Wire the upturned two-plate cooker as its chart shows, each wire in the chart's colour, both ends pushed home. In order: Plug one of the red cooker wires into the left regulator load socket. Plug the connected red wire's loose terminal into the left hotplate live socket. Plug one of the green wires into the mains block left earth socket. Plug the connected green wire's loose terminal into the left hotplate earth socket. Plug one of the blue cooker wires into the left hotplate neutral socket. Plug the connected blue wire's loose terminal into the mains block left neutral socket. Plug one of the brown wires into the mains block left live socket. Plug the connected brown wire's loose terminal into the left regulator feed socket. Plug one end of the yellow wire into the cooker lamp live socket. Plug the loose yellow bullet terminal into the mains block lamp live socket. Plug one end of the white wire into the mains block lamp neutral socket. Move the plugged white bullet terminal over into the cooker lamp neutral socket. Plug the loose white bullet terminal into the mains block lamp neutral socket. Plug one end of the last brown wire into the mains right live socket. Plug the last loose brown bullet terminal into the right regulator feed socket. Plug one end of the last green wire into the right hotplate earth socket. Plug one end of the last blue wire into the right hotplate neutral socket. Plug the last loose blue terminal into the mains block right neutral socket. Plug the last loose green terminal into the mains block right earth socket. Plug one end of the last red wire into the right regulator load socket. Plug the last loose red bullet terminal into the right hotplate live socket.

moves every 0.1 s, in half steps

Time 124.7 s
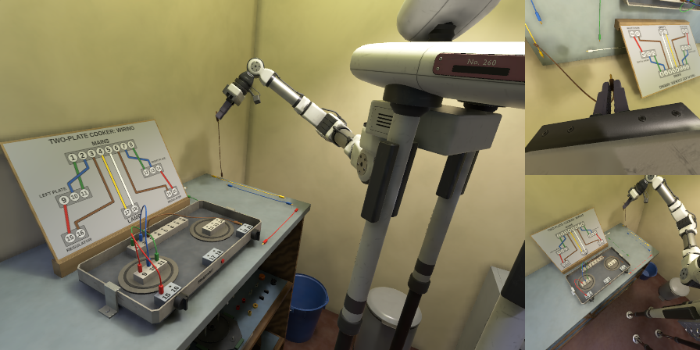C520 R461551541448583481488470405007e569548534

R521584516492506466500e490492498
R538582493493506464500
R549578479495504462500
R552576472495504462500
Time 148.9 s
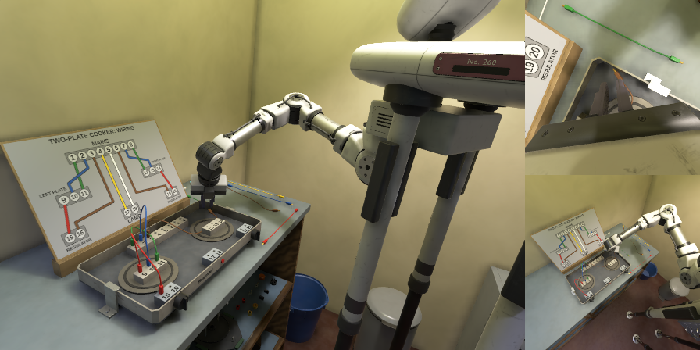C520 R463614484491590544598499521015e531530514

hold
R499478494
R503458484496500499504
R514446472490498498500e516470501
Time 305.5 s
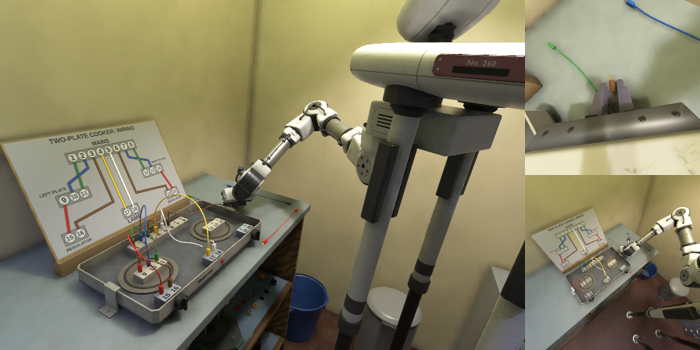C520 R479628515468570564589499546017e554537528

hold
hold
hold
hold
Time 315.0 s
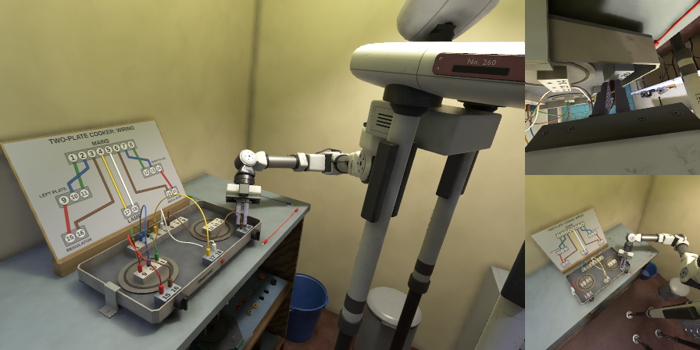C520 R494615455503566425600501505010e576582531

hold
hold
R500498502502502500500
R500496502
hold
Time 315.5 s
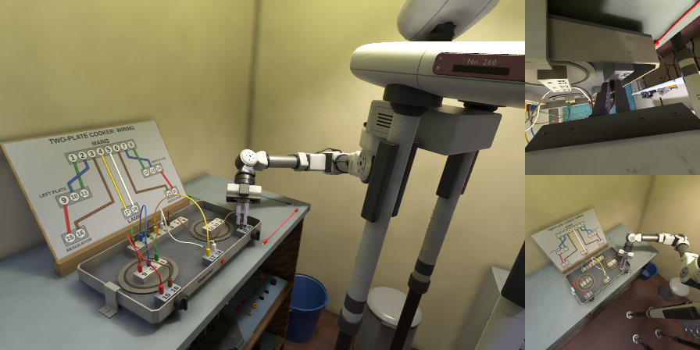C520 R494615455502566425600501504010e577581531

hold
R500500500
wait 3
R500500500500500500510
R500500500500500500506
hold
hold
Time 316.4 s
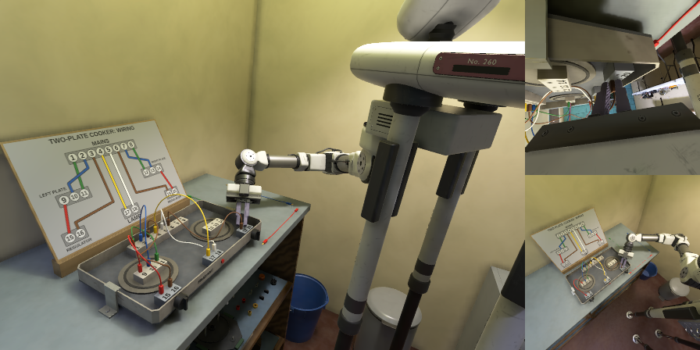C520 R494615455502567425600501504019e577581531

hold
hold
R501494506502500500500
R500480522506500501500
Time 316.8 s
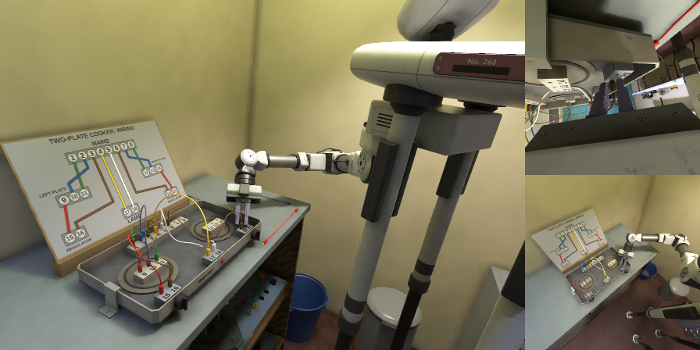C520 R494615455502567426600501504016e577581531

R499466536512500502500
R495464546520500504500
R491470547531500506500e493434515
R481480547543498510500e485416515
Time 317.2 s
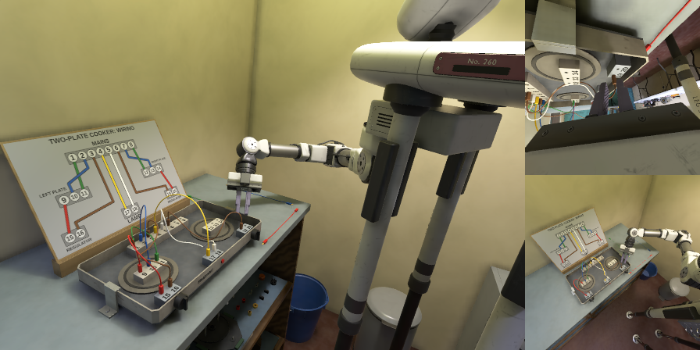C520 R493609464500576435600504504016e577572533

R472486550553496512503
R461492555563490512500
R453496564567484511504e434398491
R446498569564474508500e428408484
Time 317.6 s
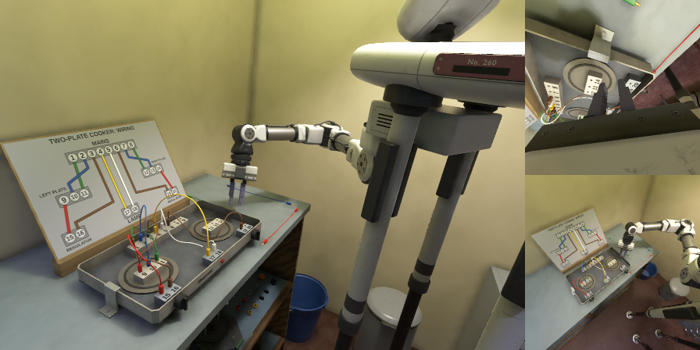C520 R487607473496594465599509511020e568553534

R443498574554464505500e432434481
R440498576541454500500e439458480
R440500578527446497500e451478482
R440502576515438497500e462498486
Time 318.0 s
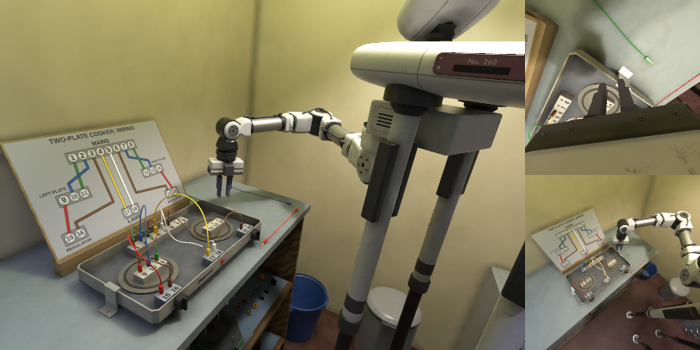C520 R476606487498600497592503539020e556543530

R440500576508436502503e471506490
R441504574502436509500e486518497
R440504576503440517500e500520502
R438510576507446528500e515522507
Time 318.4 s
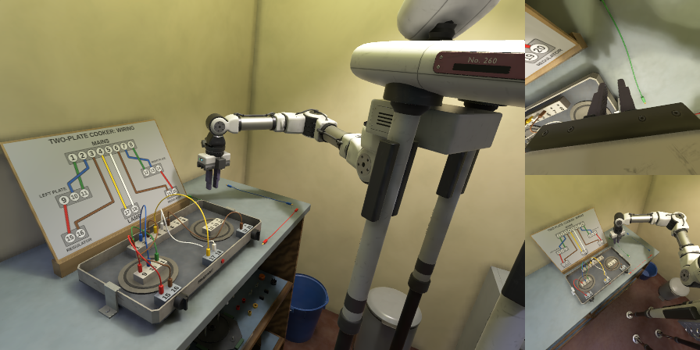C520 R462606504494600501563503578020e552546529

R441514574515454540500
R443520572525466552500
R448524565531476559500
R457530553533486559500
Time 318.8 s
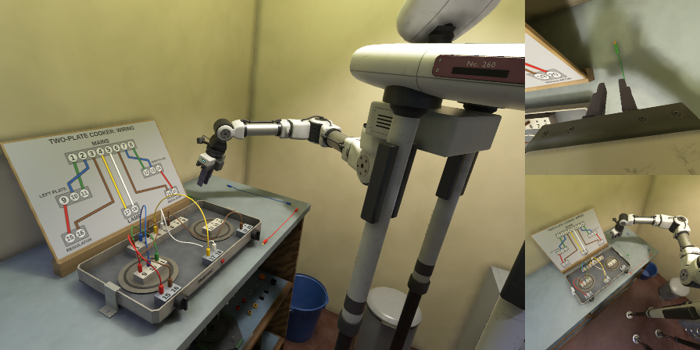C520 R451610519463592510539506592023e560552532

R466532540532492553500
R472532529526496544500
R476534520520498534500
R481538513512500521500
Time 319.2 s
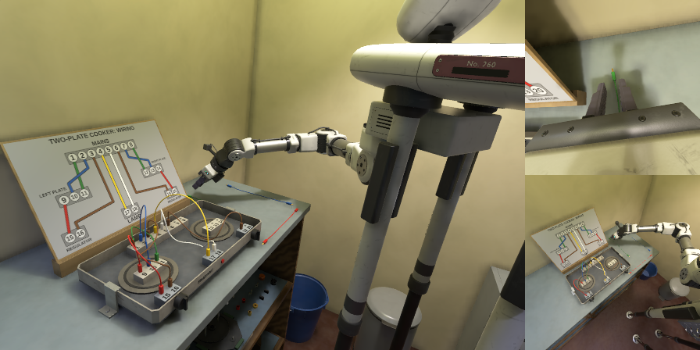C520 R444616526437574524535500594023e568563534

R487538506506500509500
hold
R498508500500500502500
hold
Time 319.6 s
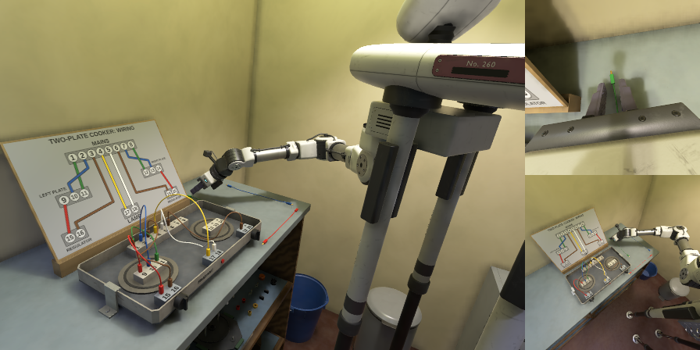C520 R443621526434570525535499594023e568568533

hold
R493510503
R485520505
R478528506500500498500
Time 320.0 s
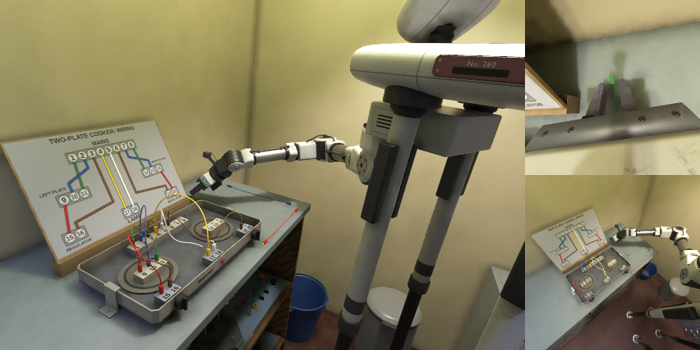C520 R442622527433570525535499594023e567569533

R476530508
R480524508
R487518506
R493508503
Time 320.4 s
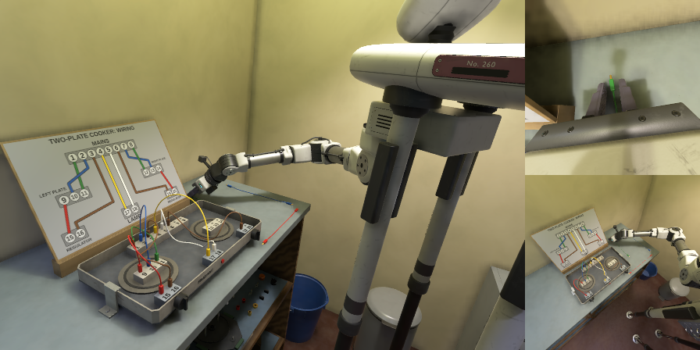C520 R437628528434571525535499594023e563571531

hold
hold
R498504502498500500477
hold
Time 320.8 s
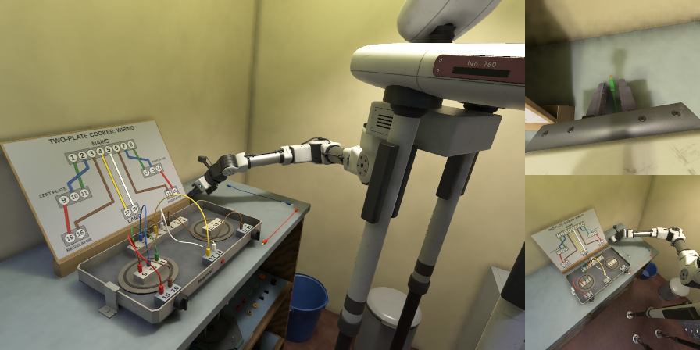C520 R437628528434571525535499594023e563571531

hold
hold
hold
R498504500500500500500
